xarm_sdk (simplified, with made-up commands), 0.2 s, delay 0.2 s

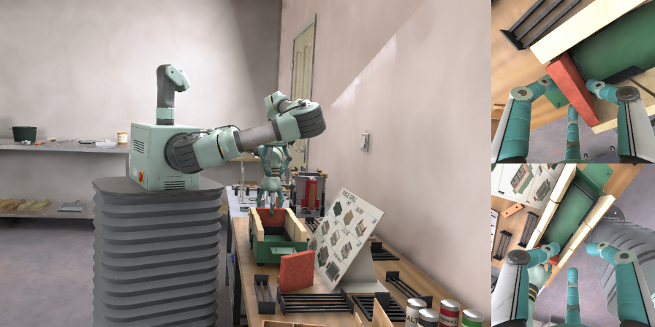R 385 -140 309, -1 1 -100, -94 33 1, 47, tips 0 -32 147, 27 16 146, -27 15 146. L 484 24 111, -1 -1 -100, -40 -92 1, 47, tips 0 32 146, 27 -16 147, -27 -16 146. Base. Camera -407 -1440 517, 46 88 -12, 89 -46 4
right.set_servo_cartesian([385.5, -139.6, 309.3, 179.5, 0.3, -109.4])
right.set_gripper_position(280)
right.move_thumb(0.0, -31.7, 146.5)
right.move_index(27.3, 16.1, 146.3)
right.move_middle(-26.8, 15.4, 146.1)
left.set_servo_cartesian([484.1, 24.2, 111.0, 179.3, 0.1, -23.4])
left.set_gripper_position(282)
left.move_thumb(0.0, 31.8, 146.5)
left.move_index(27.4, -15.7, 146.7)
left.move_middle(-27.2, -15.5, 146.2)
base.move(0.0, 0.0, 0.0)

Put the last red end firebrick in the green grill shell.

right.set_servo_cartesian([369.8, -199.0, 283.0, 174.5, 4.9, -88.3])
right.set_gripper_position(282)
right.move_index(27.4, 16.0, 146.2)
right.move_middle(-27.1, 15.5, 146.1)
left.set_servo_cartesian([480.0, 52.9, 183.9, 179.7, 0.0, -23.4])
left.set_gripper_position(280)
left.move_thumb(0.0, 32.4, 146.2)
left.move_index(27.5, -15.6, 146.8)
left.move_middle(-27.6, -15.6, 146.3)
base.move(-0.1, 0.0, 0.0)
